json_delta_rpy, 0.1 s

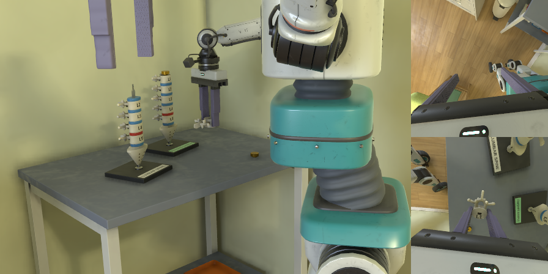R 417 -500 903, 1 0 -100, 79 -61 0, 41. L 293 369 1210, 0 0 -100, 0 -100 0, 128. Base. Camera -28 1084 1287, 27 -93 -26, -96 -27 -4

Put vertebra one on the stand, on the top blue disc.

{"right": {"position": {"x": 13.3, "y": 8.3, "z": 23.2}, "rotation": {"roll": 0.0, "pitch": -0.1, "yaw": -4.5}, "grip": 0.25}}
